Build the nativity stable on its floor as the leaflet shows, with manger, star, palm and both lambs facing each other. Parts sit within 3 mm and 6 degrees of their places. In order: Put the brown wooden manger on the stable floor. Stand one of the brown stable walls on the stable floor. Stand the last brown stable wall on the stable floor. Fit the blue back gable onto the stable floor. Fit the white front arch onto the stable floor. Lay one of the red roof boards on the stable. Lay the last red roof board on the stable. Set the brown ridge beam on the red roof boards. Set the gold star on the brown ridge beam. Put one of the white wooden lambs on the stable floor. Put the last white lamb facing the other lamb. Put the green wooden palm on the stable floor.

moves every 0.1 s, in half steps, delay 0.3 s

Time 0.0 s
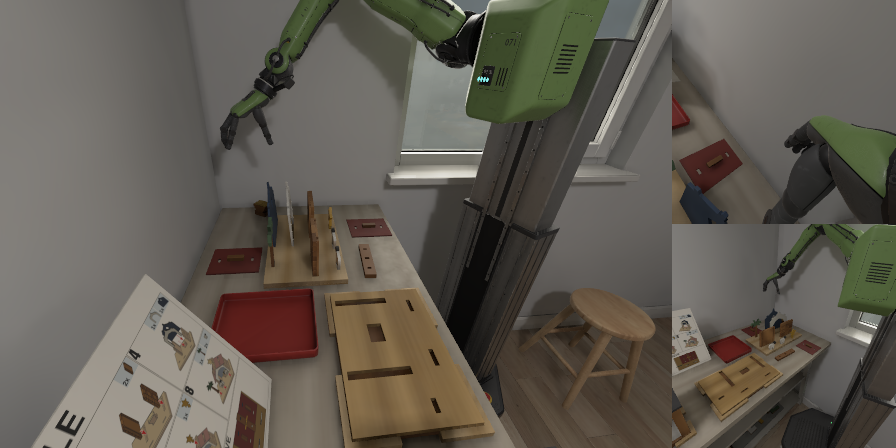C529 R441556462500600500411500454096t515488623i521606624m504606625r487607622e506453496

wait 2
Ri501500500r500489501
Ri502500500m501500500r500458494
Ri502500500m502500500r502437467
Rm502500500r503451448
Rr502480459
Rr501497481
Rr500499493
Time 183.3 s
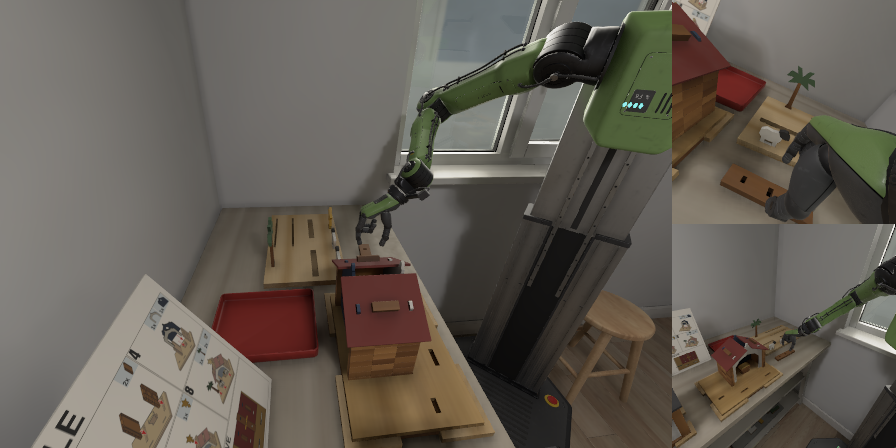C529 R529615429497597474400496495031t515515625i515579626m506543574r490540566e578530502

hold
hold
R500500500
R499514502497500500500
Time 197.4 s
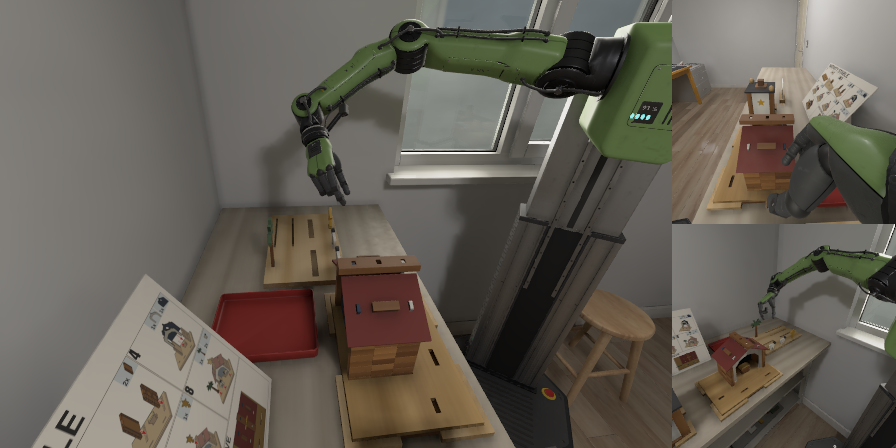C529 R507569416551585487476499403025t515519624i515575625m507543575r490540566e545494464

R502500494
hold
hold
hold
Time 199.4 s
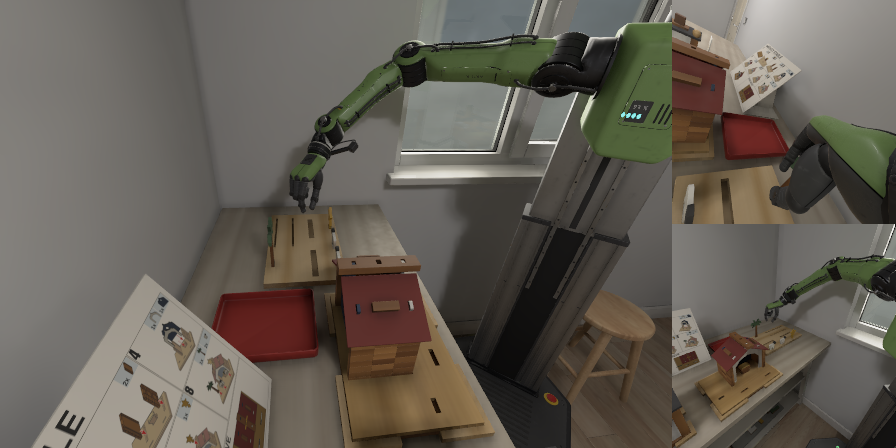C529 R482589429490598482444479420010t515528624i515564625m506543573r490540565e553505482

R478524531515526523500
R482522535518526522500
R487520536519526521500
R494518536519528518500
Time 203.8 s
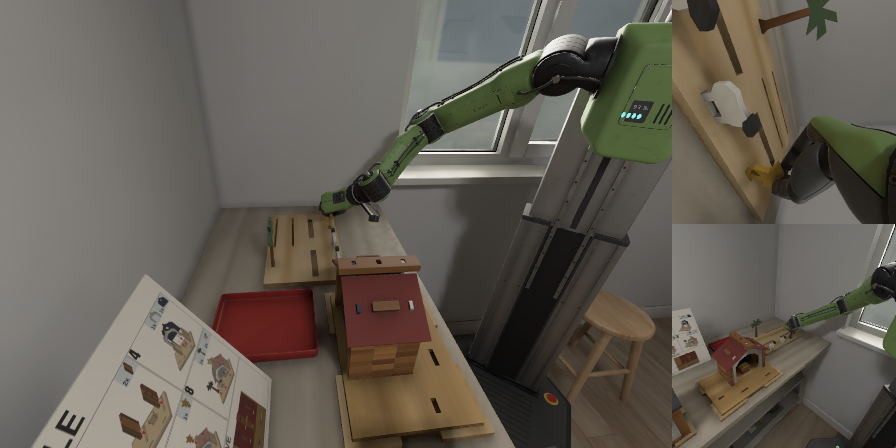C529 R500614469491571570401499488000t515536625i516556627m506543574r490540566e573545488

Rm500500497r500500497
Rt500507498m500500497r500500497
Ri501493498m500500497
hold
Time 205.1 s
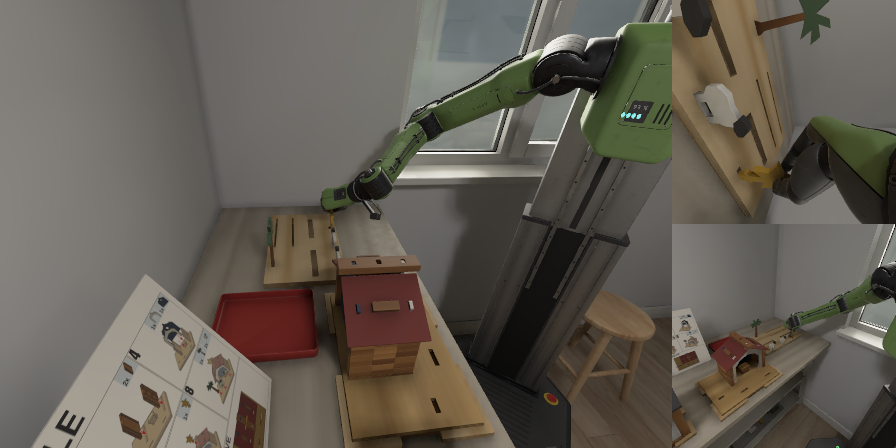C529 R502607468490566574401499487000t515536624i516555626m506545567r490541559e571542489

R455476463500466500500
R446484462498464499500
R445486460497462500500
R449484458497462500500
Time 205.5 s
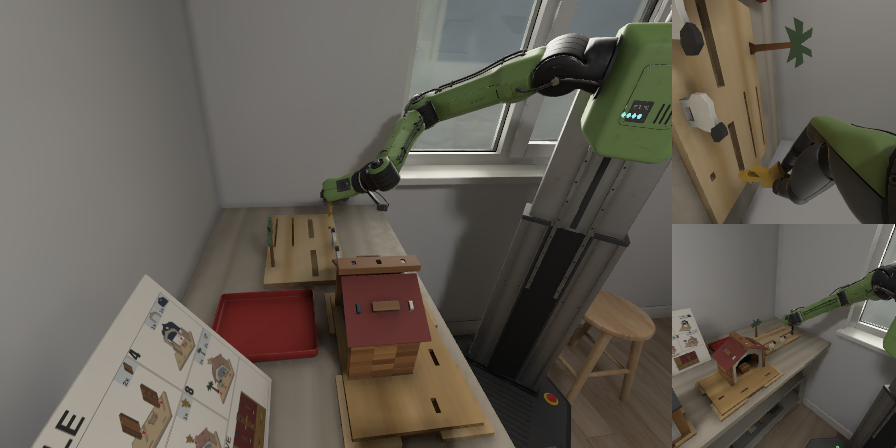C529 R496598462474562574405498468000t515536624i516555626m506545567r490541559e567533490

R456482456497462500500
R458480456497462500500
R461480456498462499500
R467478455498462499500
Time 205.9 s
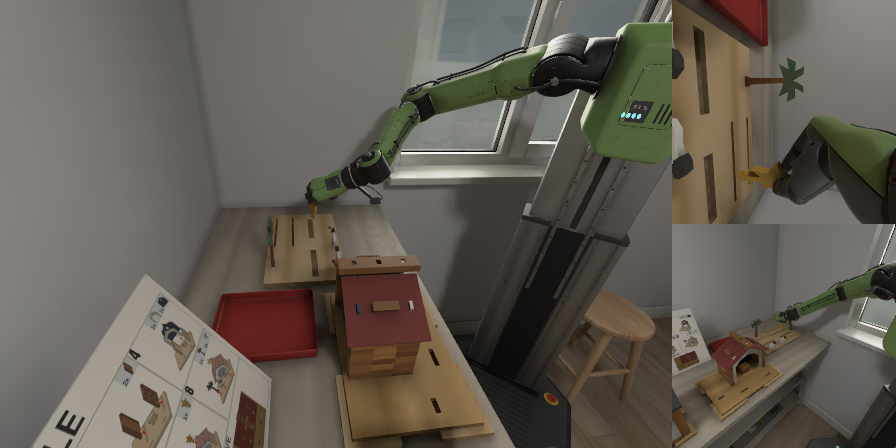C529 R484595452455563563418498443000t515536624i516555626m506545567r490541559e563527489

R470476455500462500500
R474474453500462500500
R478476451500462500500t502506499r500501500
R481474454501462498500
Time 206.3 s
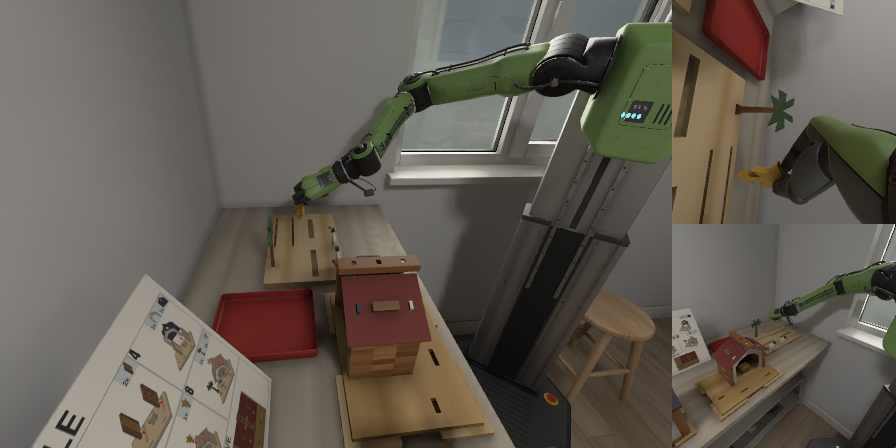C529 R476590442439564548437498422000t515536624i516555626m506545567r490541559e559520488

R484474453501464498500
R489474453500464500500
R494474454500462500500
R497472456503462500500
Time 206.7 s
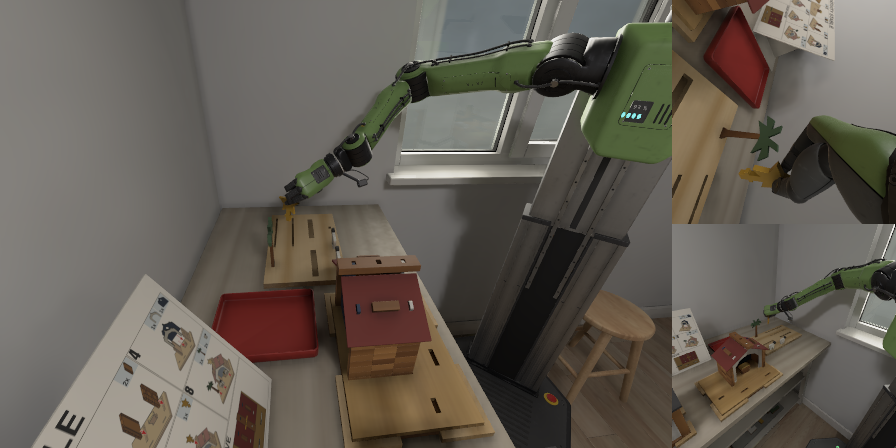C529 R472585431429564530461500408000t515536625i516555626m506545567r490542559e556513486

R500474459503462500500
R504474457503462500500
R507472459503462500500
R512472463501464498500
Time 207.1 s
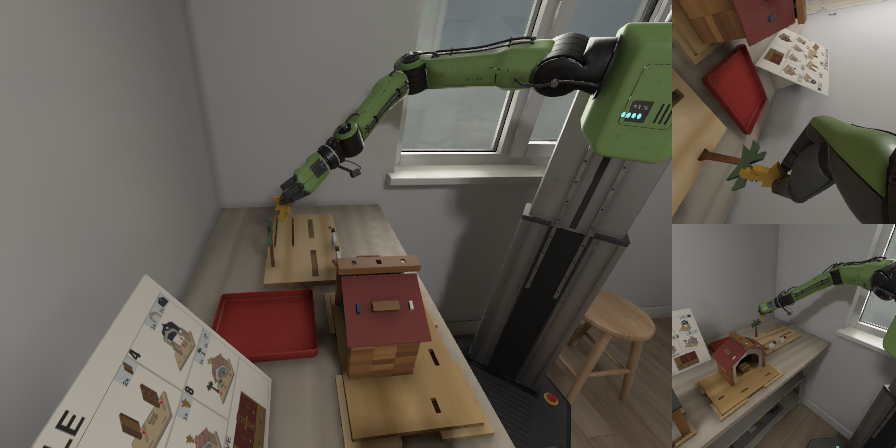C529 R471579421423564510488501401000t515536625i516555626m506545567r490542559e554508483

R515470466501464498500
R519470467503462500500
R521470468503462500500
R524472470501464498500
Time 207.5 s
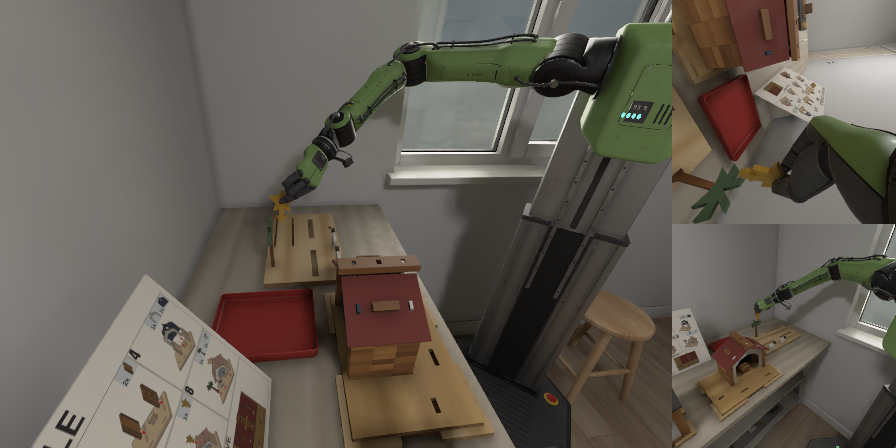C529 R473573412424564489516503401000t515536625i516555626m506545567r490542559e552502481

R526470472501464498500
R529468474501462498500
R530468478504462498500
R532468480503462497500
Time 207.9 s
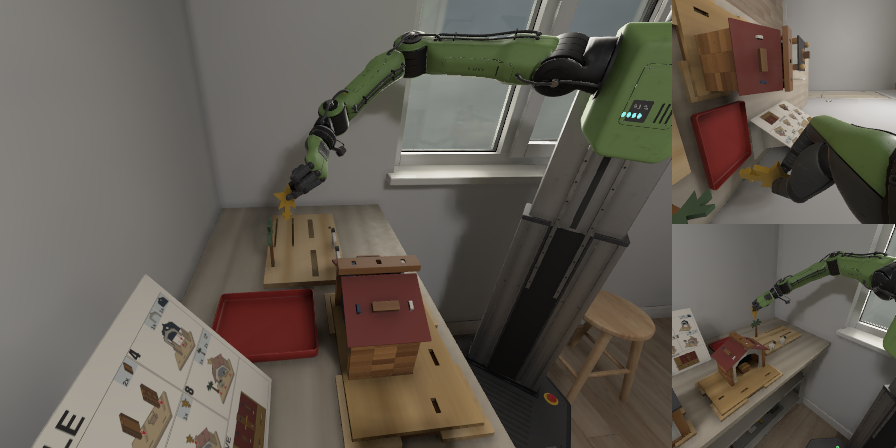C529 R478567405430565470543504410000t515536625i516555626m506545567r490542559e550496478

R535466482503462497500
R537466486503464497500
R537466489503464497500
R540464492503462497500
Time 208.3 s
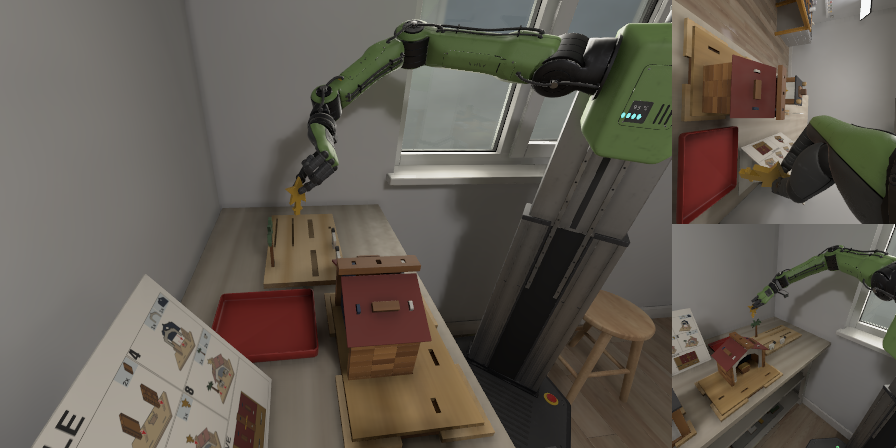C529 R486560399442567453567505426000t515536625i516555626m506545567r490542559e549491474

R541464494501462496500
R541462497501464496500
R541462500502464494500
R544460503502464494500
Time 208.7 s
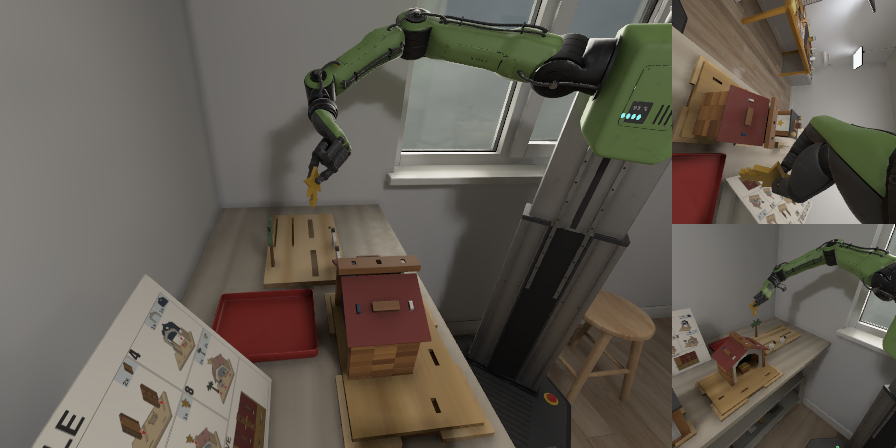C529 R495552397459569440585504447000t515536625i516555626m506545567r490542559e548486470

R543458504502464494500
R541458507502466494500
R536464509502468494500
R526474506502478494500t500506498
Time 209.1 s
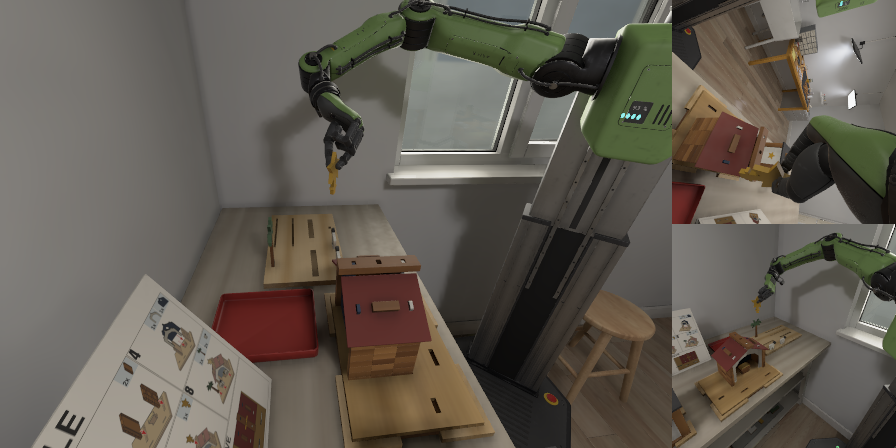C529 R504544397480571432596501472000t515536625i516555626m506545567r490542559e547480465

R513488503
hold
hold
hold
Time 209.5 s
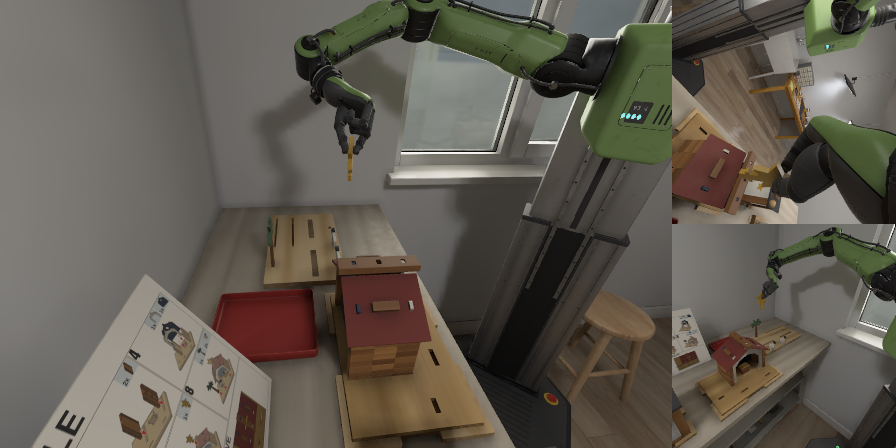C529 R510538398493572431599498488000t515536625i516555626m506545567r490542559e547477462

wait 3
R502498501
R502498501500498500500
hold
R501500498
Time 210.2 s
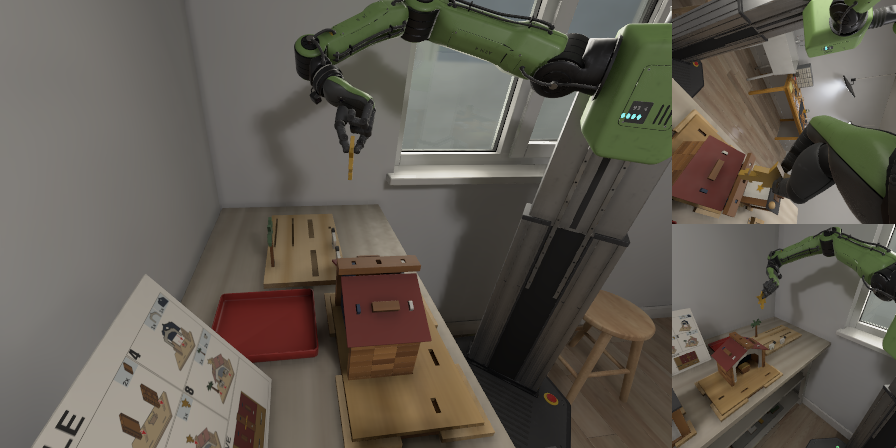C529 R510538399494572431599497488000t515536625i516555626m506545567r490542559e547477462

B500500501
B500500511
B500500528
R501500496 B500500545
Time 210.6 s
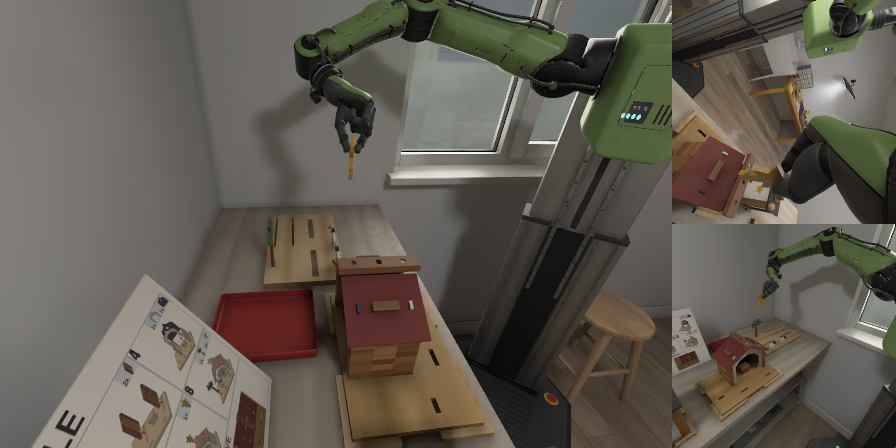C529 R510538398494572431599497489000t515536625i516555626m506545567r490542559e547477462

B500500556
B500500559
R503498497 B500500554
B500500540
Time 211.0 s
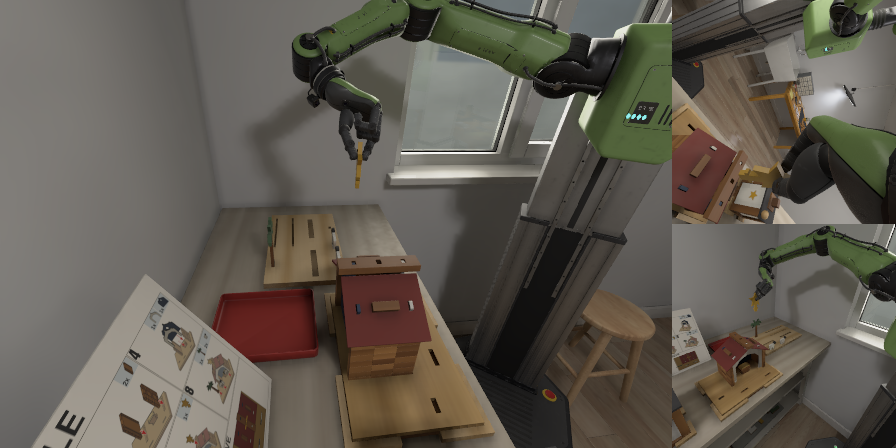C529 R515538380502572431600498500000t515536625i516555626m506545567r490542559e544477447

R500498503 B500500521
R498500506
hold
hold
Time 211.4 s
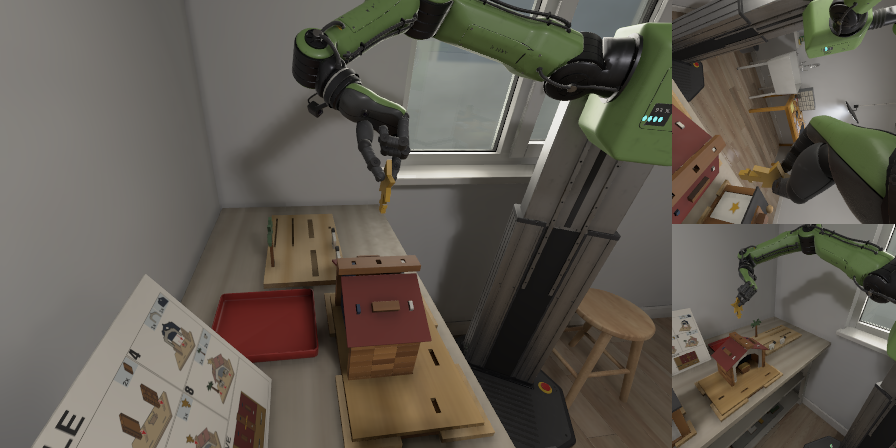C529 R522538360510572432599498513000t515536625i516555626m506545567r490542559e543477431

hold
hold
R501500498
R500510500e500510500
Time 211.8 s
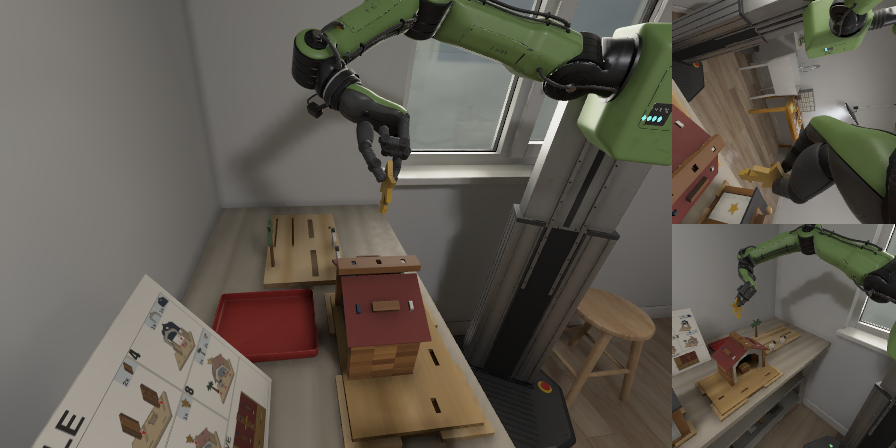C529 R522538361511572431599497513000t515536625i516555626m506545567r490542559e543477432

R500526500e500526500
R500540500e500540500
R500550500e500546500
R500554500e500548500
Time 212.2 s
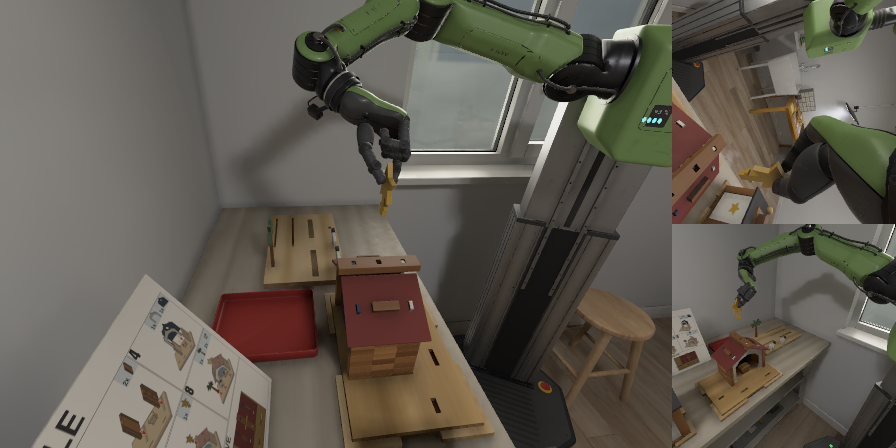C529 R522541361510572431599498512000t515536625i516555626m506545567r490542559e543480432

R500552500e500546500
R501546498e500544500
R501542498e500544500
R500534500e500540500
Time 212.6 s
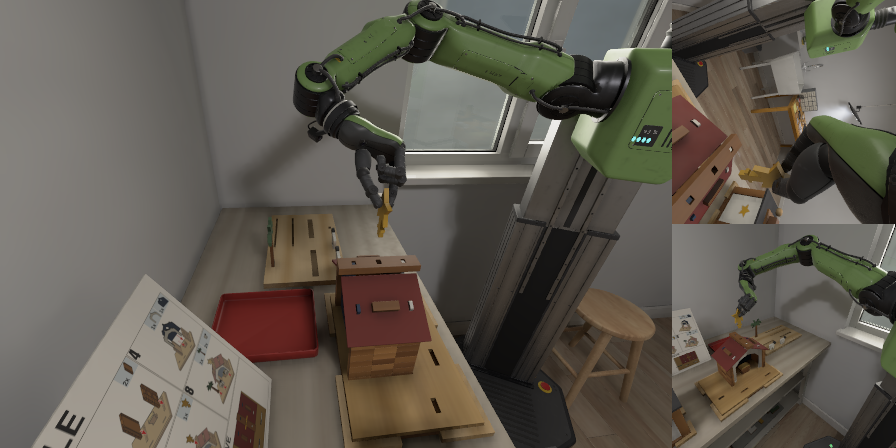C529 R522552361510572431599498512000t515536625i516555626m506545567r490542559e543490432

R500522500e500528500
Re500512500
hold
hold
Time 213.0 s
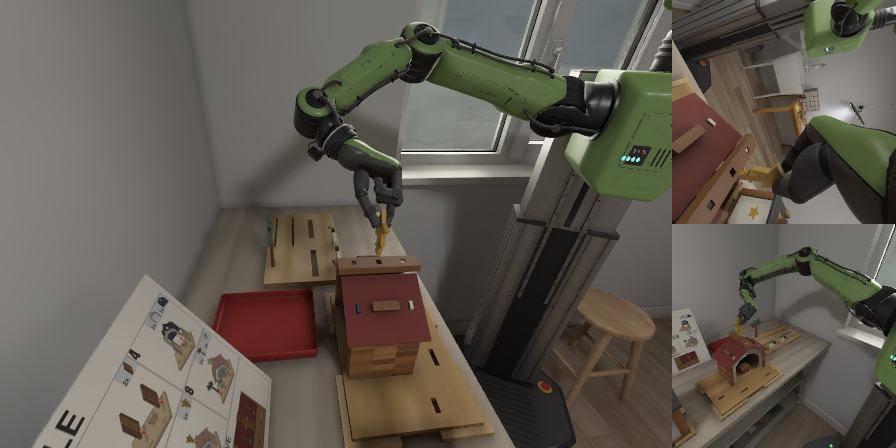C529 R522560361511572432599497513000t515536625i516555626m506545567r490542559e543499432

hold
hold
R503512500498502499500
R504522501497504497500
R504518501
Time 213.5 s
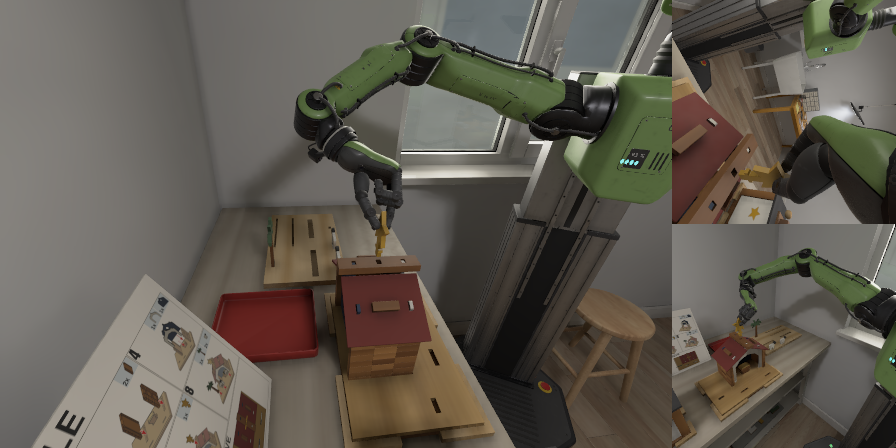C529 R522560361511572432599497513000t515536625i516555626m506545567r490542559e543499432

R500510500
R501508498499500502500
R501508498
Rt502506498
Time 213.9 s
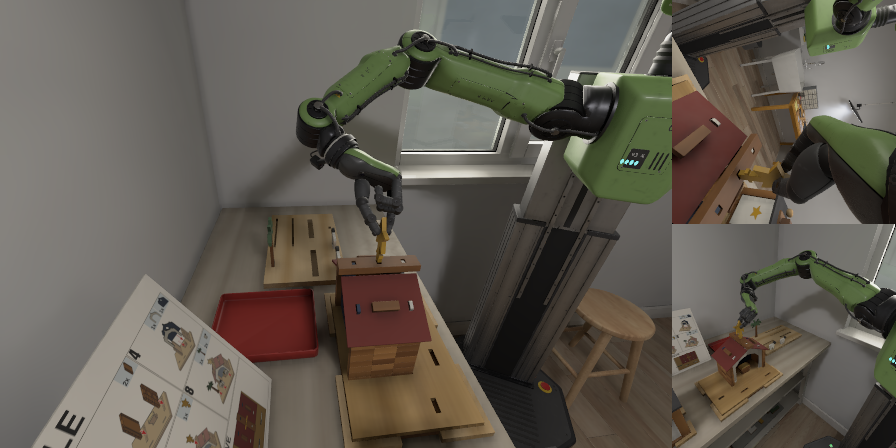C529 R523563361510571430599497511000t515536625i516555626m506545567r490542559e542501433

hold
hold
R500504500
R502508501
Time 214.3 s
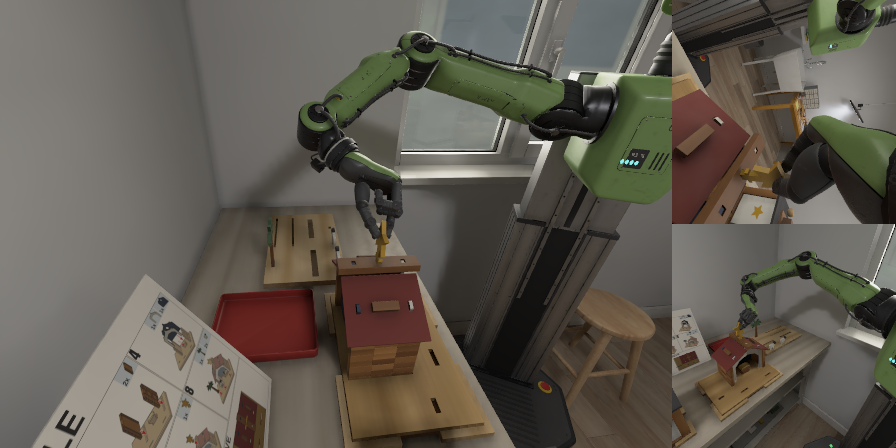C529 R523564361509571430599497511000t515536624i516555626m506545567r490542559e542501433

R502510501
R500510500500500503500
hold
R501502498
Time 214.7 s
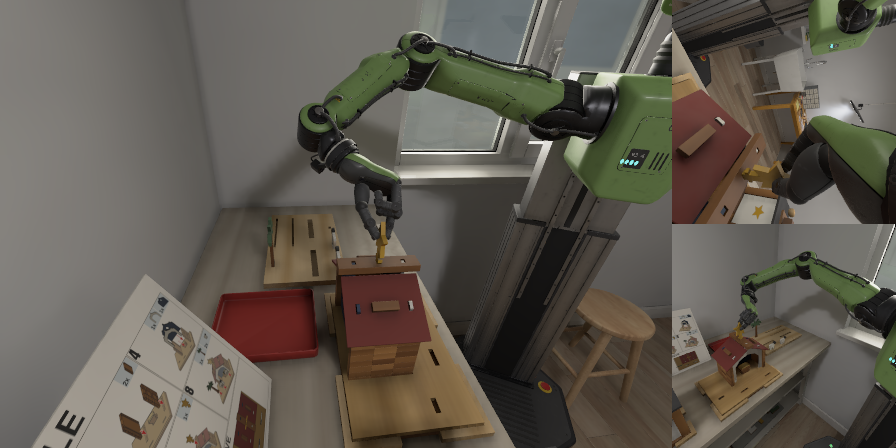C529 R523565362509571430599497511000t516536624i516555626m506545567r490542559e542502433

hold
hold
Rt501505499i501495499
Rt500502500i500498500
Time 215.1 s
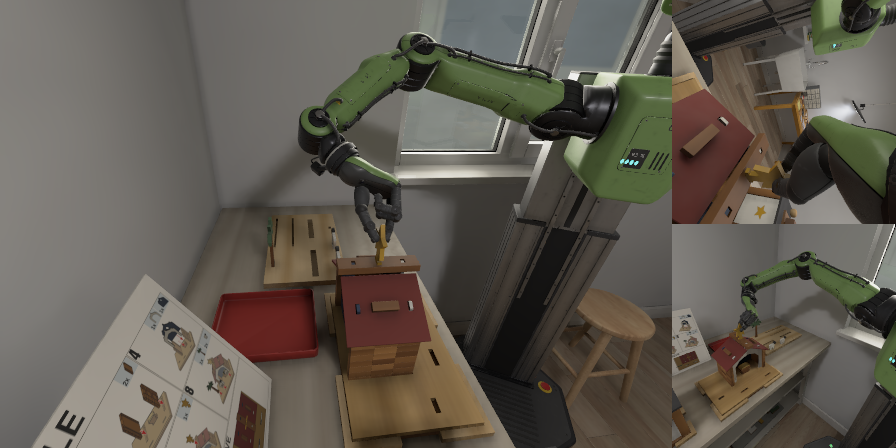C529 R523566361509571430599499511000t515536624i516555626m506545567r490542559e542502433

Rt500499500i500501500
Rt500498500i500502500
Rt501497499i500503499
Rt500496500i499504500
Rt500494500i499508499m500499503r500499503
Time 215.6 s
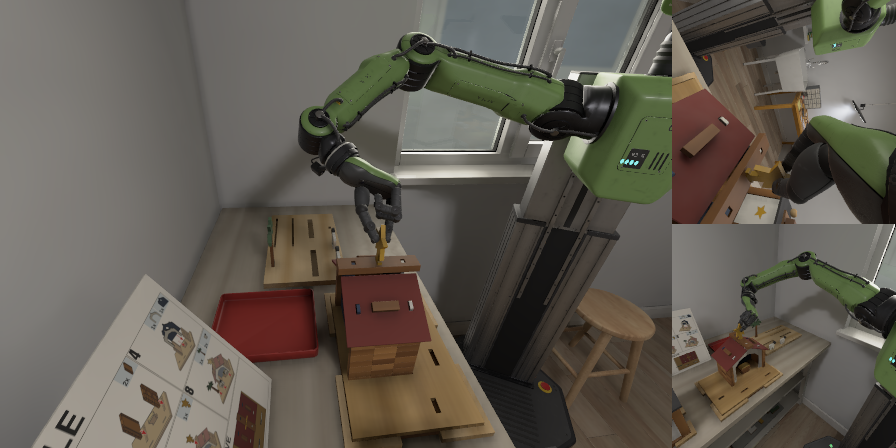C529 R523566361509571430599499511000t515535625i516556626m506544567r490542559e542502433

Rt500497500m500499505r500499505
Rt500498500i500504500m500499505r500499505
Rr500499504
Rm500500502
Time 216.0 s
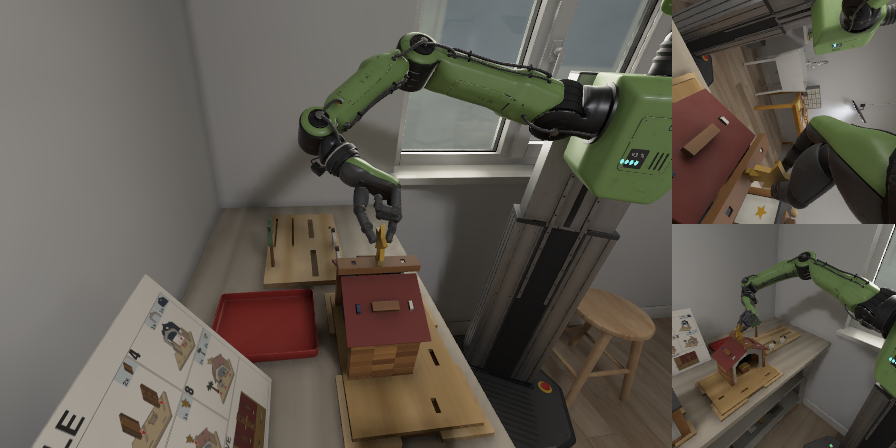C529 R523567361509571430599498511008t515530624i515562625m506544569r490541561e542502433

Rm500500502
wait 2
R500488500498500499500t500498500i500502500
R498474499
R498462499500498497500
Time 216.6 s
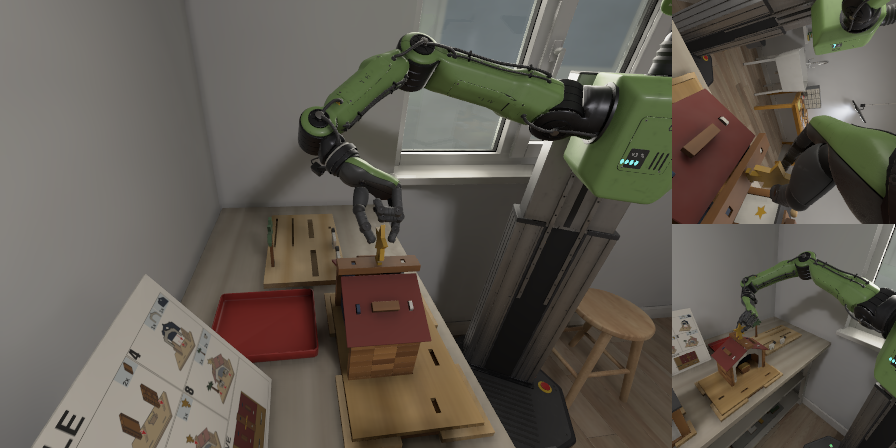C529 R523567361509571430599498511010t515529624i516565626m506543574r490540566e542502433

R497456500501496498500
R492462507509490505500
R484472513518482510500e508472449
R484480510522478510500
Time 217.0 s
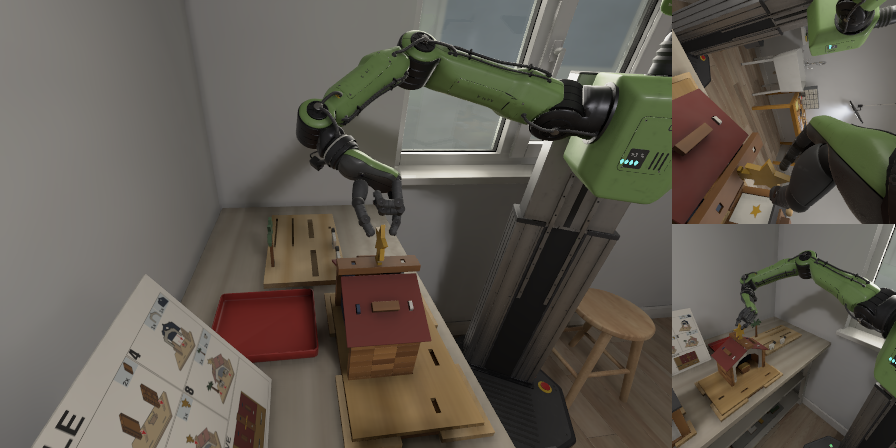C529 R522560361510570430599497512012t515527624i516566626m506543574r490540566e543499433

R487486503524478509500
R491482498521476509500
R498484496521476506500
R504484488521476506500
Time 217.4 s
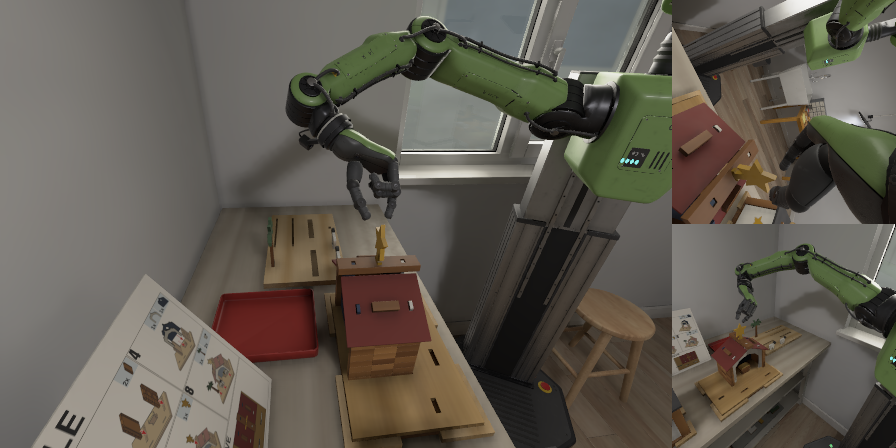C529 R519555364514579441597501524013t515527624i516566626m506543574r490540566e544494421

R507486482519476505500
R506492487513484503500
hold
hold
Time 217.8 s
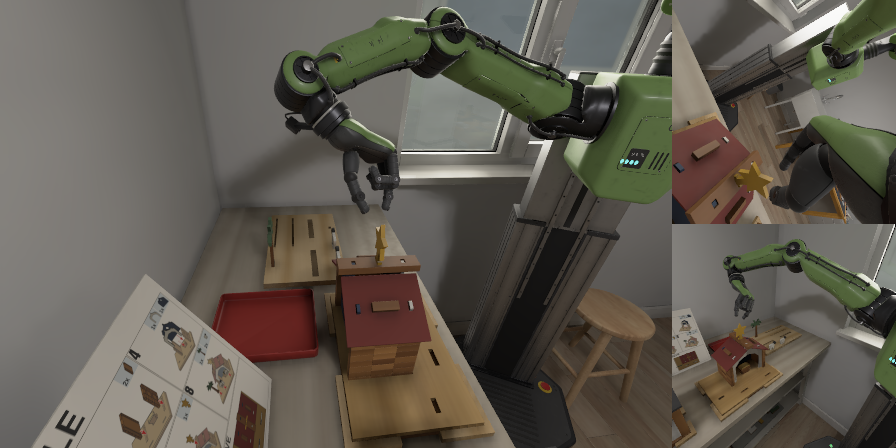C529 R519552363519588457591501542013t515527624i516566626m506543574r490540566e547494405

hold
hold
hold
hold
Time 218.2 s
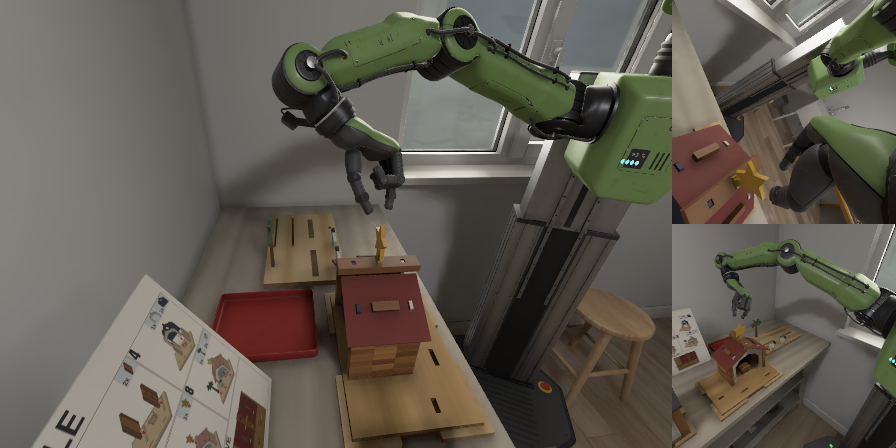C529 R520551362521590461589500546013t515527624i516566626m506543574r490540566e548494403

R501500498
hold
hold
B500500496
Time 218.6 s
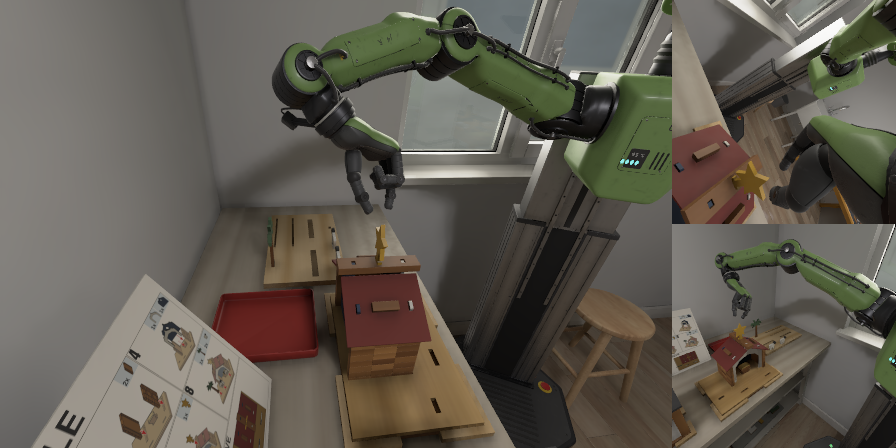C529 R520551362520590461589500546013t515527624i516566626m506543574r490540566e548494403

B500500484
B500500467
R498500506 B500500451
R497500507 B500500439
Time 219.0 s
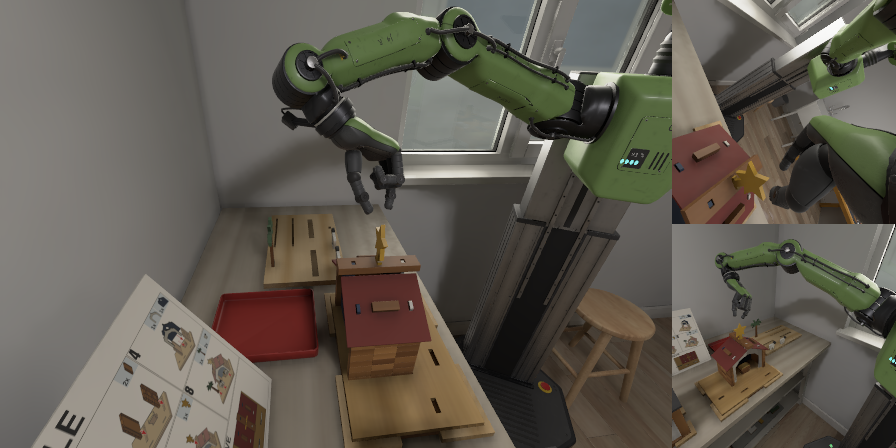C529 R519551363520590461589500545013t515527624i516566626m506543574r490540566e547494405

B500500434
B500500435
B500500440
B500500450
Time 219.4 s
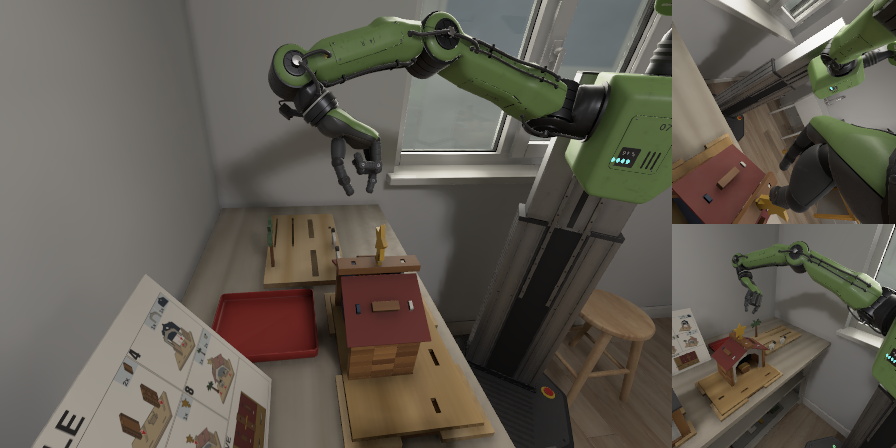C529 R511552387514590458595500531013t515527624i516566626m506543574r490540566e545494426

B500500465
B500500483
R499500494
R501500493
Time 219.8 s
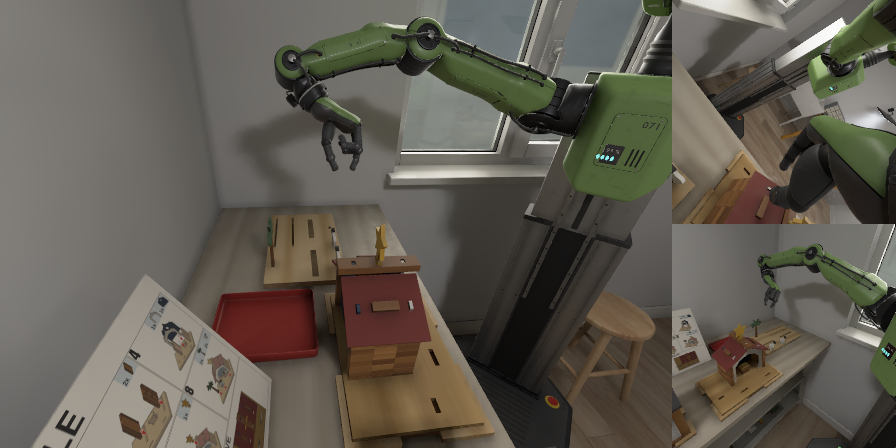C529 R506551415507590456599500515013t515527624i516566626m506543574r490540566e546494446

hold
hold
hold
hold
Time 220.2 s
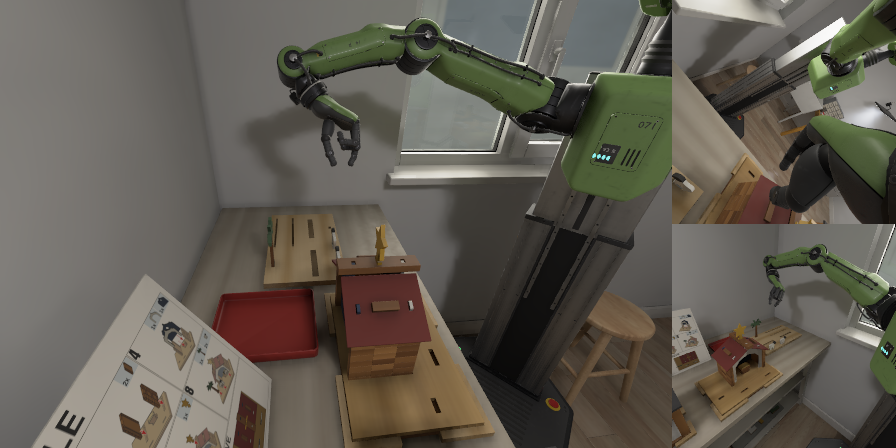C529 R506552417506590456599500513013t515527624i516566626m506543574r490540566e546494446

R501506498e500506500
R501516498e500516500
R500526500e500528500
R500536500e500538500
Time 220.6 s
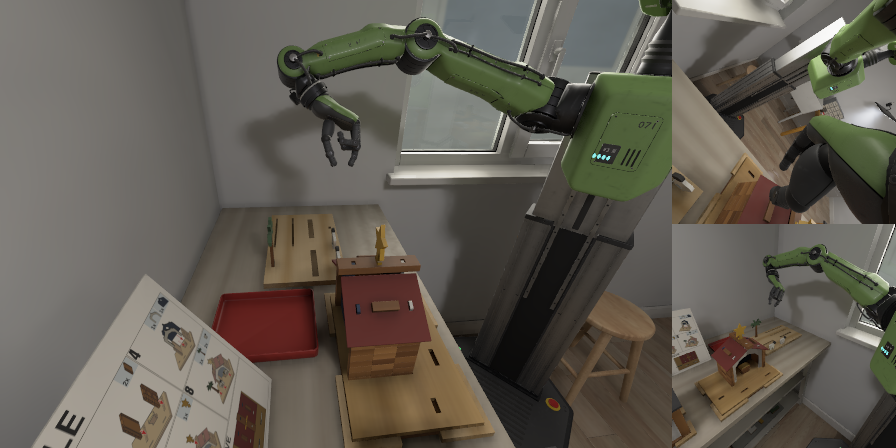C529 R506552417506590456599500513013t515527624i516566626m506543574r490540566e546495446

R500544500e500544500
R500552500e500546500
R500552500e498546499
R500546500e500544500
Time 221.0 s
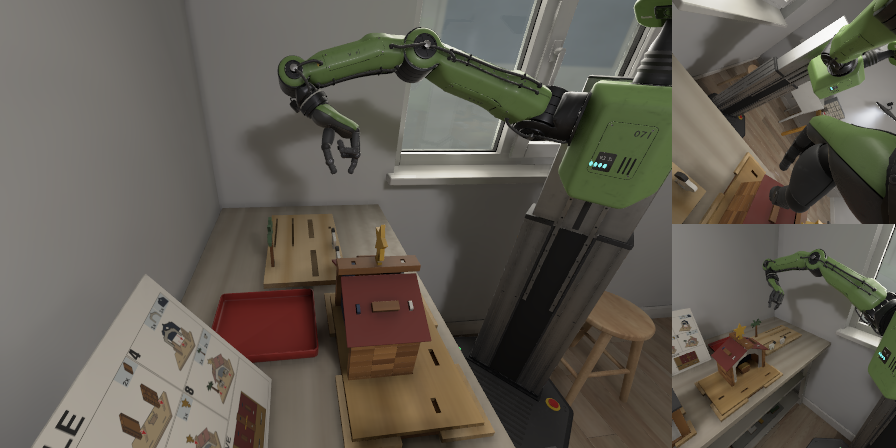C529 R506558417506590456599500513013t515527624i516566626m506543574r490540566e546502446

R500544500e500542500
R501540498e500540500
R501540498e500540500
R500538500e500540500
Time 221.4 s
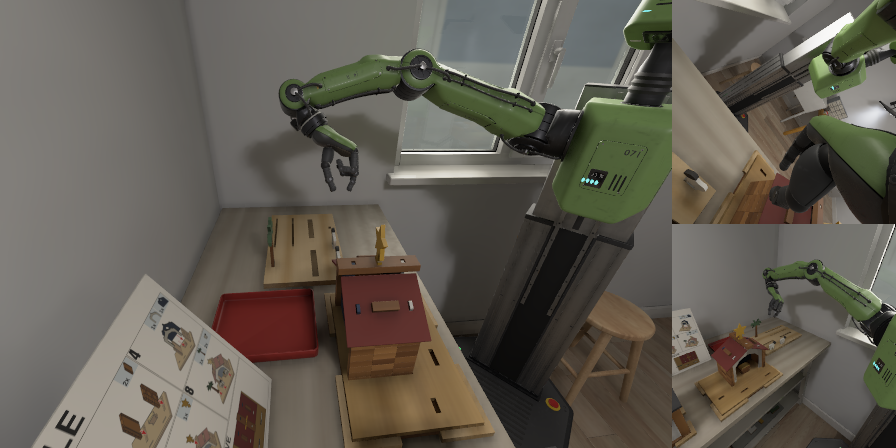C529 R506569417506590456599500513013t515527624i516566626m506543574r490540566e546512446

R500540500e500540500
R500540500e500540500
R500538500e500540500
R500540500e500540500
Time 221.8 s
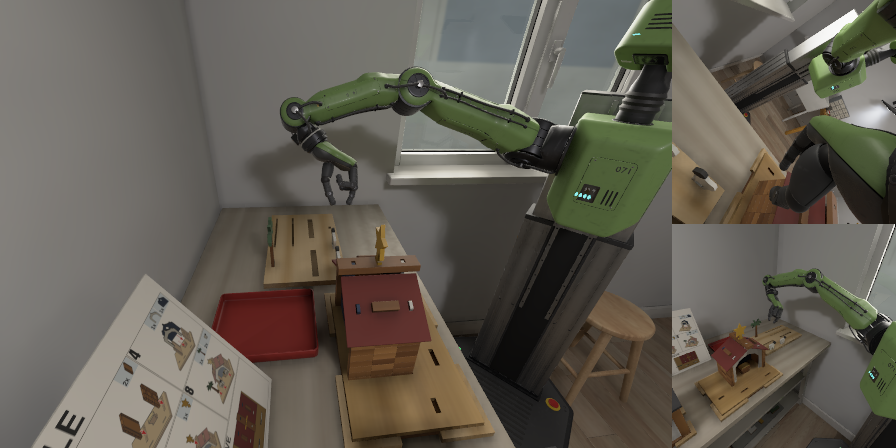C529 R506578417506590456599500513013t515527624i516566626m506543574r490540566e546521446

R501538498e500538500
R501538498e500540500
R500542500e500542500
R500542500e500542500
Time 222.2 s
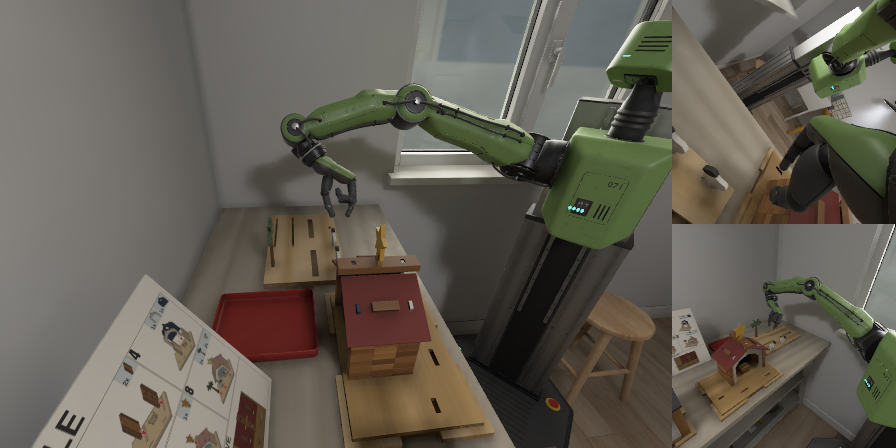C529 R506587417506590456599500513013t515527624i516566626m506543574r490540566e546529446

R500540500e500542500
R500540500e500542500
R500540500e500542500
R500540500e500542500
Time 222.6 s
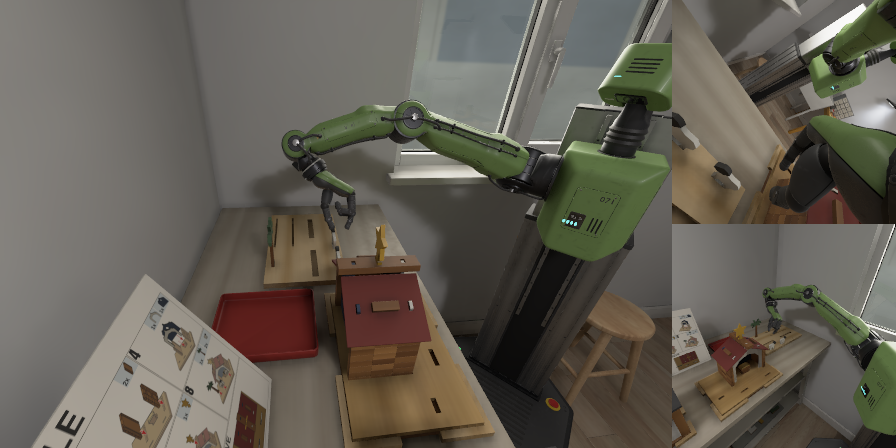C529 R506596417506590456599500513013t515527624i516566626m506543574r490540566e546538446

R501536498e500540500
R501528498e501536498
R500516500e501522498
R500506500e500508500
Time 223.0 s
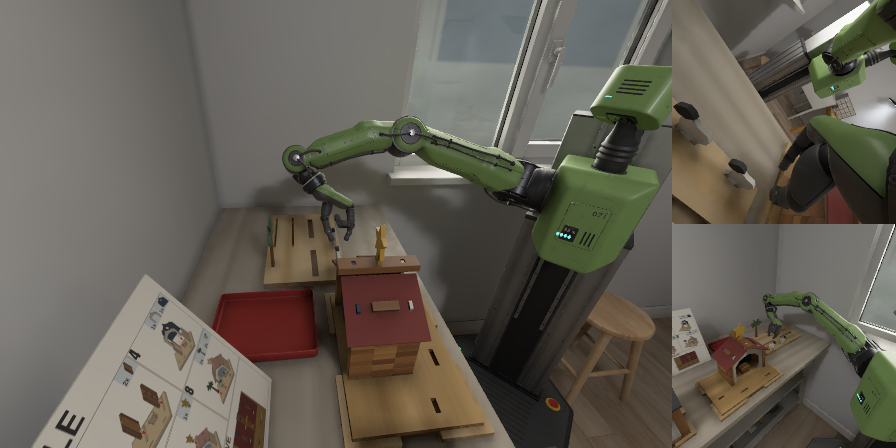C529 R506605417506590456599500513013t515527624i516566626m506543574r490540566e546547446

hold
hold
hold
R499526502
R499548504
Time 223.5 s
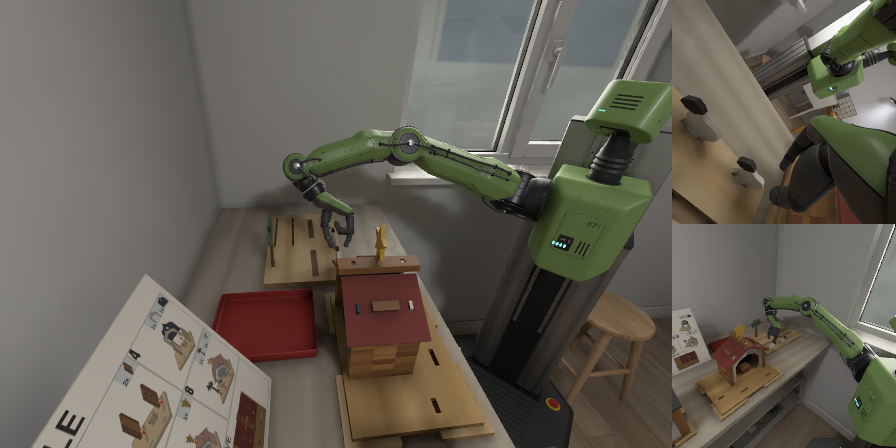C529 R506607417506590456599500513013t515527624i516566626m506543574r490540566e546550446

R500548503503500500500
R500534500
R501524498
R500518500
